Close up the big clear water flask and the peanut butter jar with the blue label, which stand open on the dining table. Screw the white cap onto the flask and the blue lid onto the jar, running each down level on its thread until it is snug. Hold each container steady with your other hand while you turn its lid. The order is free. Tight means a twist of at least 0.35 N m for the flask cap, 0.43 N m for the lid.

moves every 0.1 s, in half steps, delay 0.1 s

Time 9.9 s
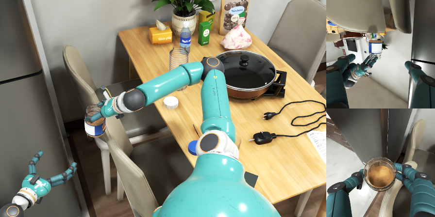C543 R435735489432563538551502586060t500460645i512536646m488539646e539696505 L409744445535508593408486536112t500565645i512436646m488436646e428757328

R435498406503474503500
R448498424502480501500e426520486
R463498445502488501500e445510487
R480498469502494501500
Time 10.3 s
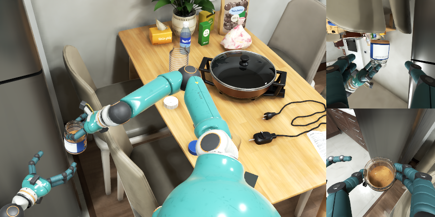C543 R421735469425561527534501594060t500460645i512536646m488539646e520704504 L409744445535508593408486536112t500565645i512436646m488436646e428756328

R493500484500496500500
hold
hold
hold
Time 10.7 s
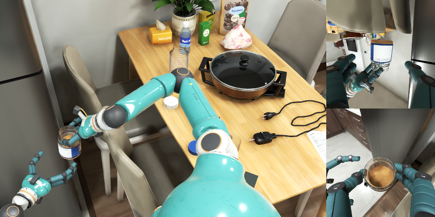C543 R419735465424561525531500595060t500460645i512536646m488539646e516705503 L409744445535508593408486536112t500565645i512436646m488436646e428756328

R500498500
hold
hold
L509498521t500495500i500505500m500505500
L516498541i500506500m500506500
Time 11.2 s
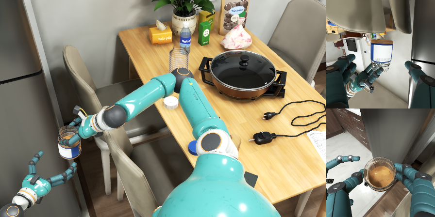C543 R418735464424561525531500595060t500460645i512536646m488539646e516705503 L409744446535508593408486536110t500564645i512437646m488437646e428756330

L519498550503500499500t500495500i500506500m500506500
L518500548i500506500m500506500
L520498548t500498500i500506500m500506500
L518498548t500498500i500506500m500506500
